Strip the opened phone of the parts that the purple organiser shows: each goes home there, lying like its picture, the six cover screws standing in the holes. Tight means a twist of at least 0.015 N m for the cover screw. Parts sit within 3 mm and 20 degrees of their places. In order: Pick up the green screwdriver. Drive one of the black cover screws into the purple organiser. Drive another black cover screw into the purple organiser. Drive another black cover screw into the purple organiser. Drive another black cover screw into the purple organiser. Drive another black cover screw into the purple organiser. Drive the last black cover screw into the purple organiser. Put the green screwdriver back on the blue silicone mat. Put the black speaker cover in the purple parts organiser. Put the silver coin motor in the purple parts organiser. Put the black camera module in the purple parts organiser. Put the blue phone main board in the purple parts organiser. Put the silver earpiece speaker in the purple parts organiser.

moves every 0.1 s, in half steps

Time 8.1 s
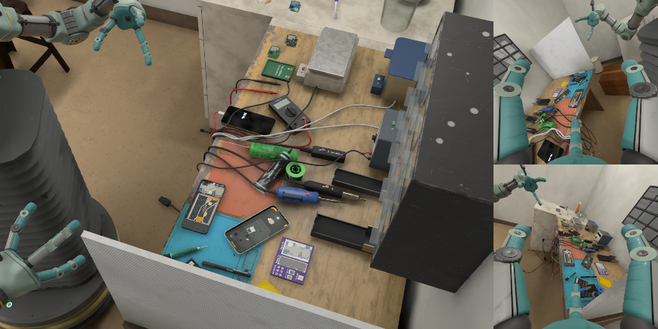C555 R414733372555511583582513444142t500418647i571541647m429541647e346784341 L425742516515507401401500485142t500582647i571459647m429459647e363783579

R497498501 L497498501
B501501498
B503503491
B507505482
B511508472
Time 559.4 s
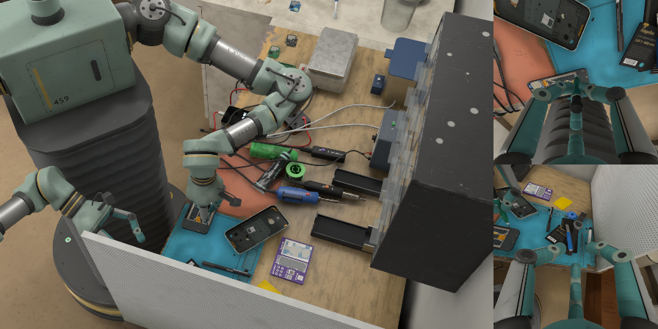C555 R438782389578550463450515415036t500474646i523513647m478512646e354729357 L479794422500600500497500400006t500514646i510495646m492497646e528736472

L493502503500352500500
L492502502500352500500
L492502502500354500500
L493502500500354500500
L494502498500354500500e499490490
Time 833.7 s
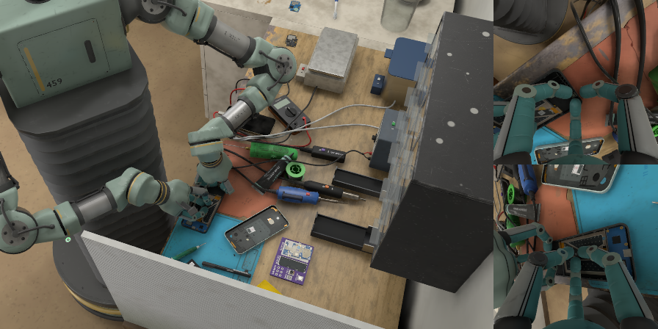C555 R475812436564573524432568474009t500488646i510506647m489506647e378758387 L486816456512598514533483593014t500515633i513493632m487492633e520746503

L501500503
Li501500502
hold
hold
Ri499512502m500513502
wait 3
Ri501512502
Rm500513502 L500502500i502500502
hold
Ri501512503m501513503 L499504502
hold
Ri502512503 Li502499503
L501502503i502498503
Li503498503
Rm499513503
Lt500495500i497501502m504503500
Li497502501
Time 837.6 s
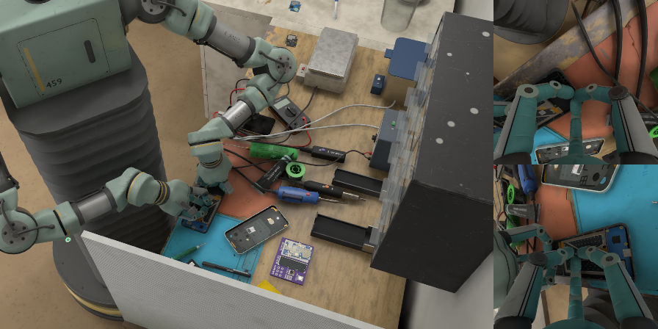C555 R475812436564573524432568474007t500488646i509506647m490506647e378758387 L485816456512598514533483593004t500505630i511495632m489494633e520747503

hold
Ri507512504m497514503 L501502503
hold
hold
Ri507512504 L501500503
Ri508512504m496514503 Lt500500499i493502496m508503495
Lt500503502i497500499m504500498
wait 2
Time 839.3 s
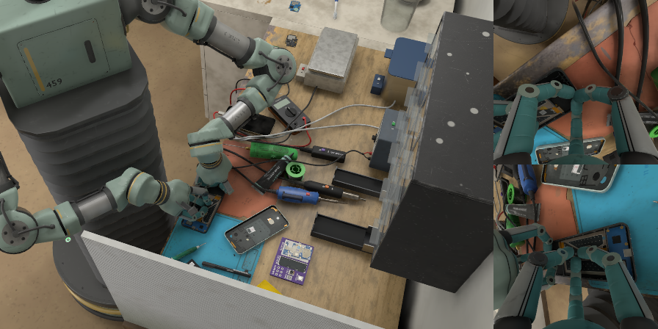C555 R475812436564573524432568474007t500488646i510506646m490506646e378758387 L485816455512598514533483593002t500504630i511496631m489496632e520747502

L498498499t500499500i492502496m508503495
Lt500503502i497499500m504500499
Rm494515504 Li497499499
Ri510512505 Lt500502501
Ri510512505 Li497501498m504501497
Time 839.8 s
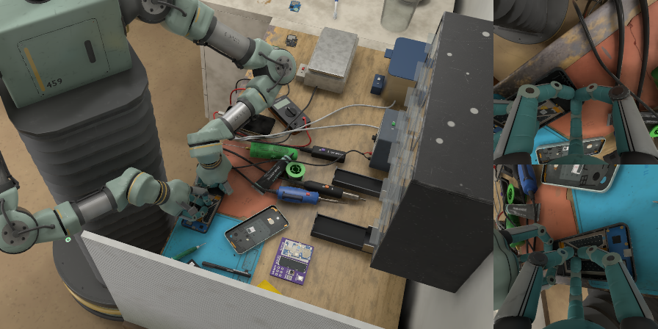C555 R475812436564573524432568474007t500488646i510506646m490506646e378758387 L485816455512598514533483593003t500507631i510495632m490495633e520747502

Ri510512506 Lt500497498i493503496m507503495
Lt500496497i491504494m509504493
Lt500496497
Ri511512506m494515505 Lt500497498
hold
Rm493515505
hold
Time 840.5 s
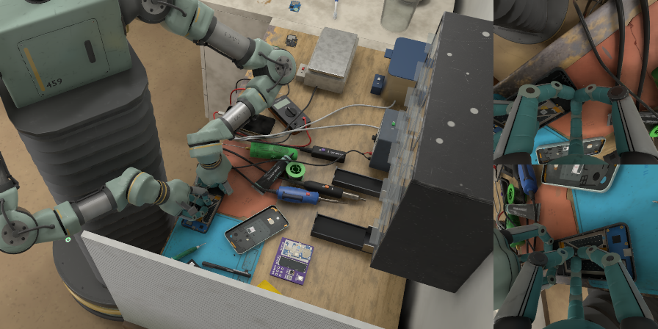C555 R475812436564573524432568474007t500488646i510506647m490506647e378758387 L485816455512598514533483593001t500505630i510495632m490495632e520747502

hold
Lt500498499i493503495m508503494
Lt500502501i498500499m503500498
Ri512512505m492515504
Lt500502501
Li497501498m503501498
R494514498 L498498499t500498499i494503496m507503496
R494510498i512512506 Lt500496497i492504494m509505493
R494506498 L498498496t500496497
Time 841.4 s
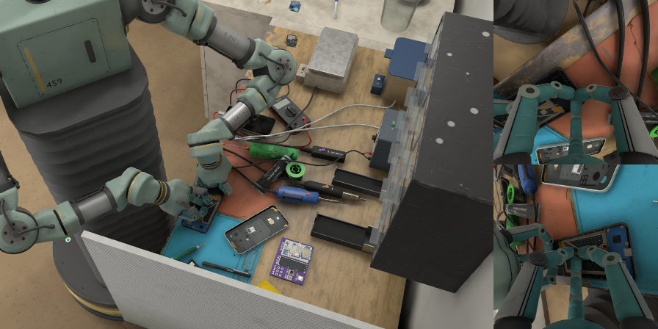C555 R475812437563573524432568474008t500488646i510506647m490507646e378758387 L485816455512598514533483593002t500505630i510495632m490495632e520747502

R495504497m491514505 Lm509504494
R495500497i511511505 L496498495
R495498497i510510504 L494498494
R495488497m493510503 L493498493
R493476496i506507502 L491496492t500496498i493504496
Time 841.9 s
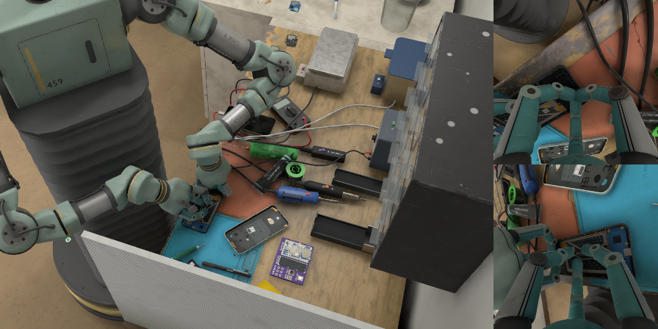C555 R475811436563574524431567473017t500488646i516511650m487512649e379757386 L485816454512598514533483593000t500505630i508496630m493496631e520748500

R486468481i503505501m496506501 L489496491t500502503i501499502m499500502
R478468464i498499499m500503500 L488498490t500499503i498501502m503502502
R471472445i492492497m505491498e467470459 L485498490i497502501
R467478438i492491496m506489497 L483498489i496502500
R465480437i493493497 L483498489t500498498i497501498m503502497
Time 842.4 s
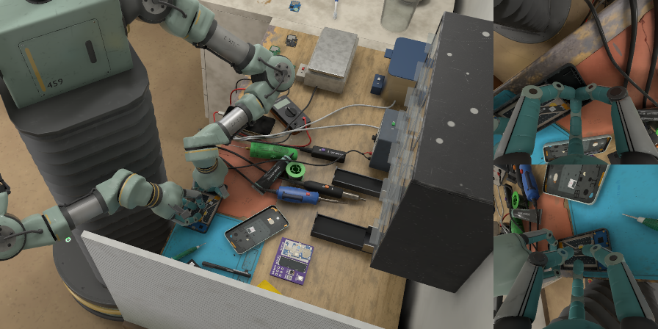C555 R471805428562574524431567473016t500488646i514510649m486512649e374752379 L483816452512598514533483593000t500506634i508496634m493496634e519749498

R469482442m504494498 L485500490t500496498i496502497m505503496
hold
Ri499499499m501499499 Lt500496498
R497498498
Lt500497498m505502497
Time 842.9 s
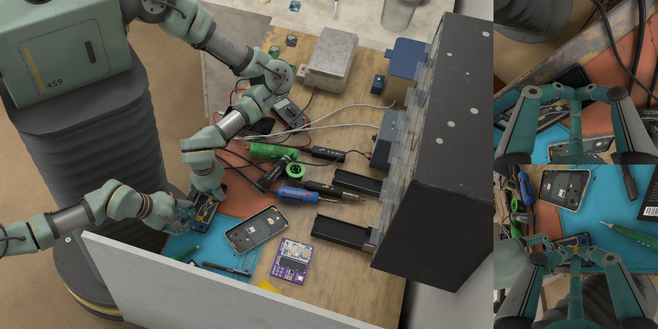C555 R467803421563574524431567473008t500488646i510506647m490506646e369748374 L481816450512598514533483593000t500506633i508496633m493496634e518750496

R497498501
L497498501
Lm504502497
Li496502497
Lt500498498
hold
L499494502500506500500t500499498i497501497m503501497
L502488504501520503500t500503499i500499498m499499498
L506484506501538506500t500509500i504497500m494496499
